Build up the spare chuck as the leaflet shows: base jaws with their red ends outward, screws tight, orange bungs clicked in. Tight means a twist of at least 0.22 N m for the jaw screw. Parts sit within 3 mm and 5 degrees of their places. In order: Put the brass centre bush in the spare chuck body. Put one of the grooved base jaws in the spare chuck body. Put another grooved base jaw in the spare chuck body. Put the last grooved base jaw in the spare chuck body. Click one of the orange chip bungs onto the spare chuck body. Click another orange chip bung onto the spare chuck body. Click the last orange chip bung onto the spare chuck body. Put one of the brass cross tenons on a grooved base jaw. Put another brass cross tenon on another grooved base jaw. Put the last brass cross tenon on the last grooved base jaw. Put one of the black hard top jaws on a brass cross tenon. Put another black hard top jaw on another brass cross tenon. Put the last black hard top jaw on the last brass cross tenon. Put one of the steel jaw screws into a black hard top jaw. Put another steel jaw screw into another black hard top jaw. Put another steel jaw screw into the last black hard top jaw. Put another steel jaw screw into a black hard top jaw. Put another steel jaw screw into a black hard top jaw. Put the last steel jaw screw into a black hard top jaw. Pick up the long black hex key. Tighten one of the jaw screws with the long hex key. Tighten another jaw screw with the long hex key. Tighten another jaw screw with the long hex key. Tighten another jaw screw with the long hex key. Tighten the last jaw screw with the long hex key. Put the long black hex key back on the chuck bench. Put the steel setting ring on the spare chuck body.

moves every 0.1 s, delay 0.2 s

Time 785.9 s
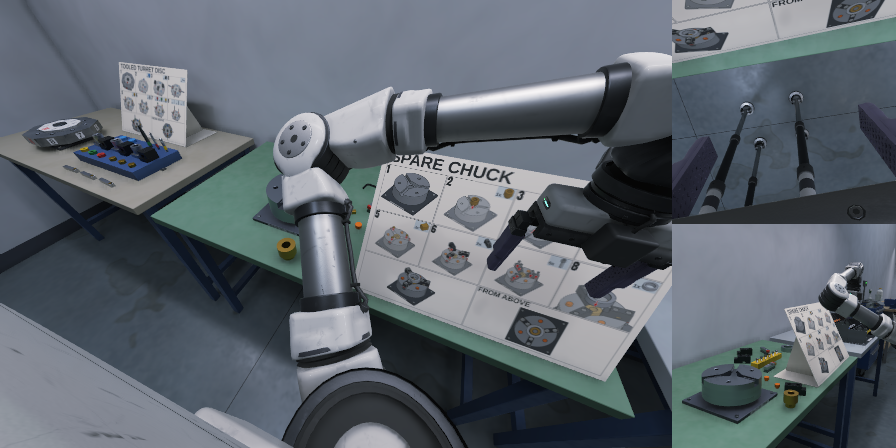C545 R573571288500600500594500466110e493541319

hold
R500497500
R500490500e500491500
R500482500e500482500
R500476500e500476500
R500476500e500477500
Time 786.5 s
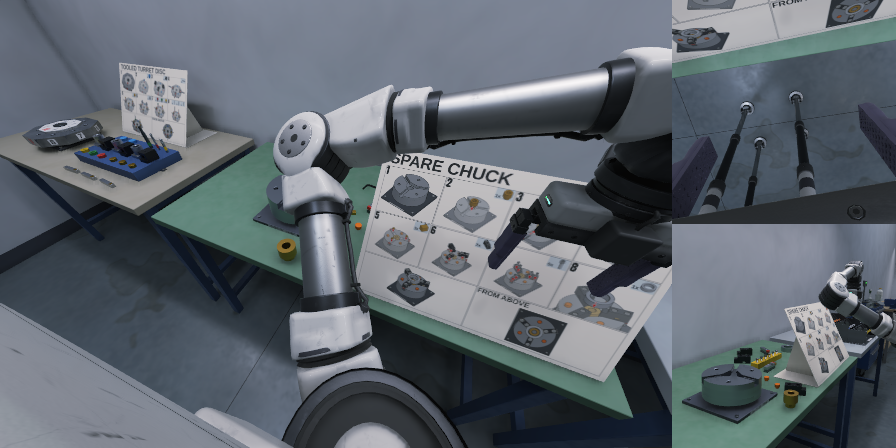C545 R573570288500600500594500466110e493542319

R500480500e500479500
R500488500e499485501
hold
hold
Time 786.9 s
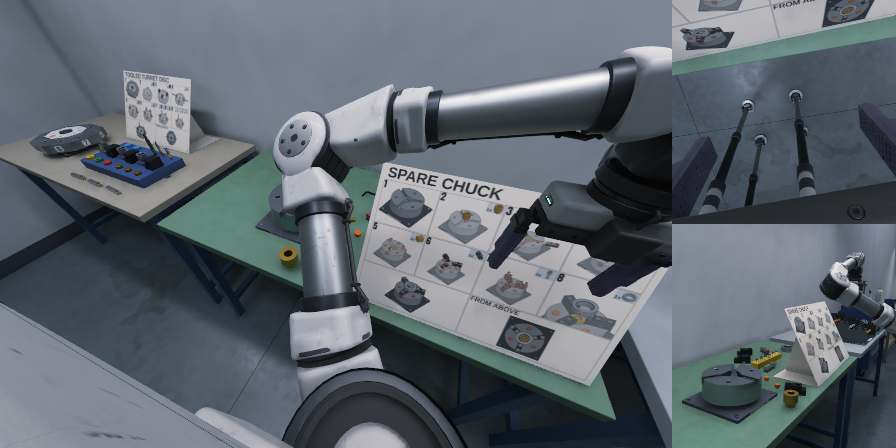C545 R573570288500600500594500466110e493542319

R500500500
hold
hold
R492500507500491500500
R481500516500479500500
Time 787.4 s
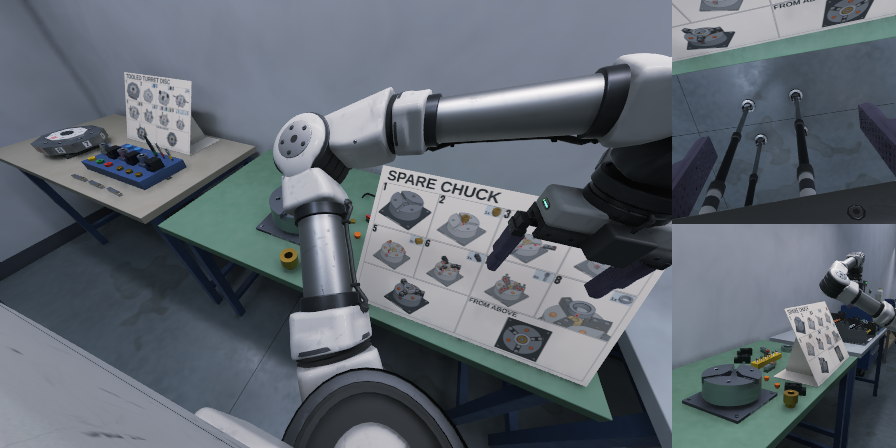C545 R573571288500600500594500466110e493541319

R466501528500464500500
R455502536500452500500
R448505539500445500500e433496467
R445508538501443500500e436495460
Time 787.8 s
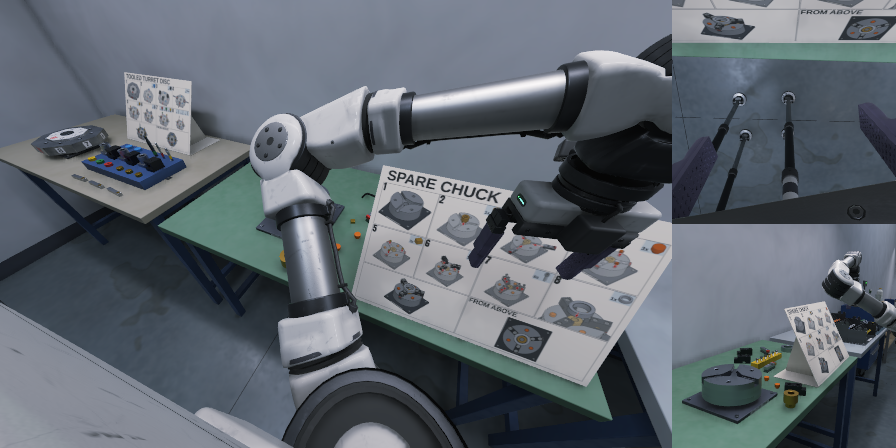C545 R566571294500600500600500493110e482541316

R444510537501443501500e442496456
R444512535501443501500e451496455
R444514534501443501500e459499458
R445515533501443502500e466508468
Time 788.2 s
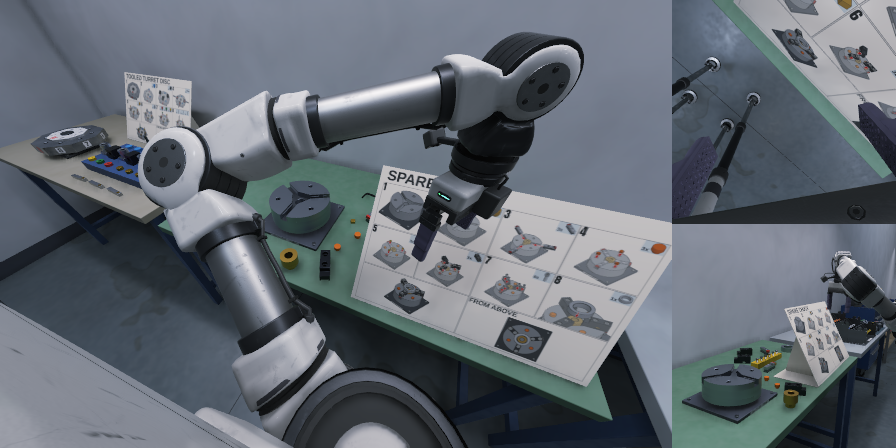C545 R544574310500600500574500567110e456540301

R445515533500443503500e473516478
R447515533500443503500e478515481
R449515534500443503500e484507482
R451514533499444504500e489504487
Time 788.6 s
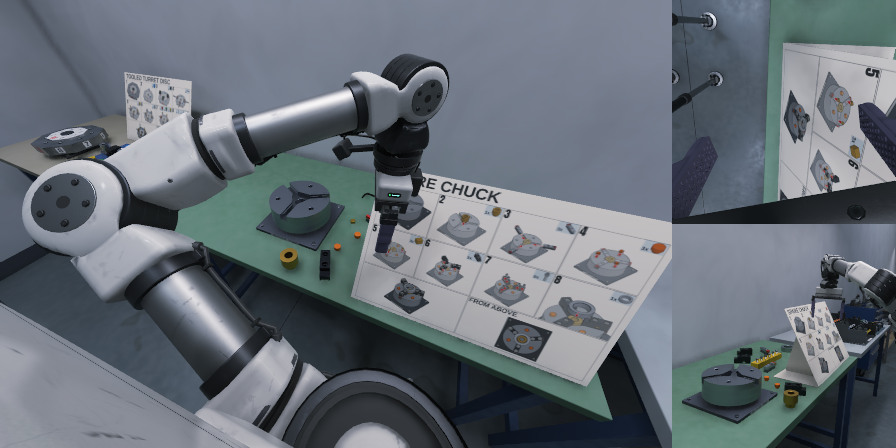C545 R520580324498600500501500600110e441542287

R454512534497444504500e495503494
R458511536496443504500e501498499
R462509538495443504500e505500508
R466505539494444503500e508499513
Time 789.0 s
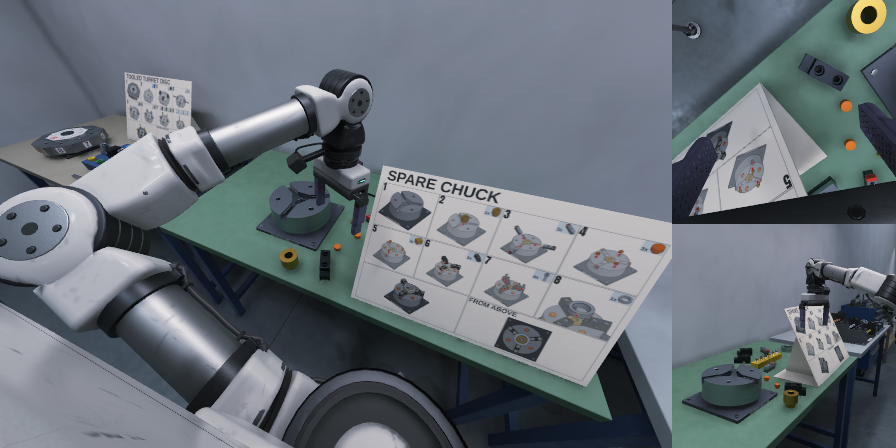C545 R500586337495600494428501570110e436545281

R472502542493444501500e513498519
R477498546492444500500
R484494550491444497500
R490490554491444495500
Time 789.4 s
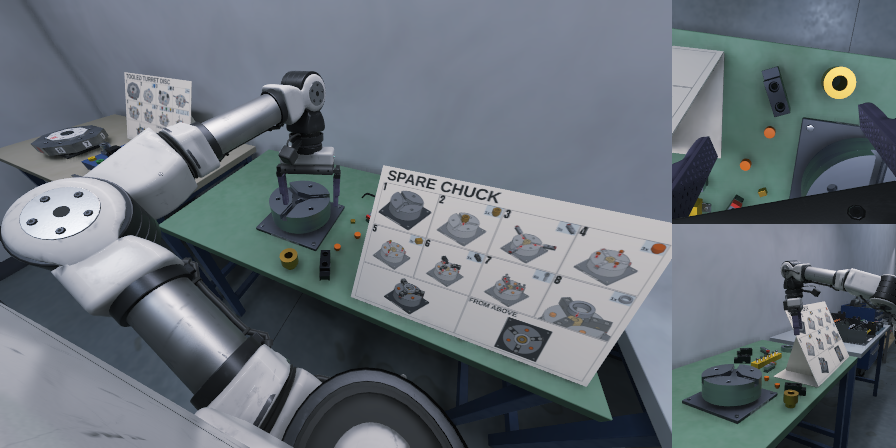C545 R485589353502598482400501495110e439545285

R496485558492446493500
R501481559493449491500
R505483549495460492500
R506487535497472494500
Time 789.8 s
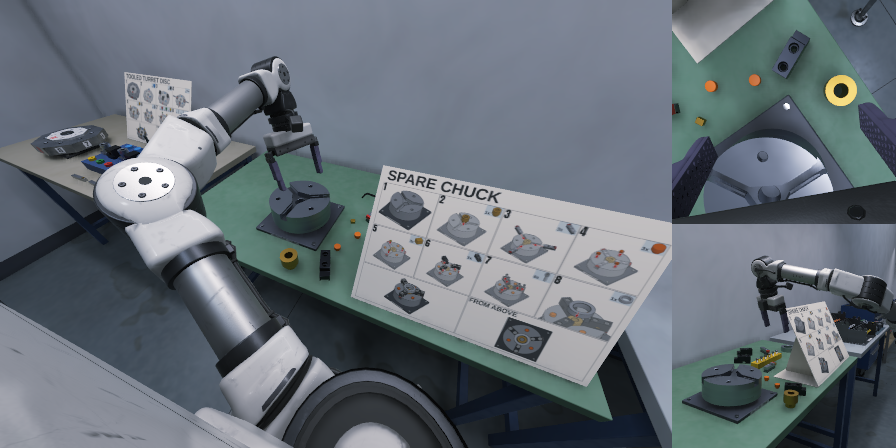C545 R479585374525595479434500425110e449546298

R505492519500486496500
R504496508501495498500
hold
hold
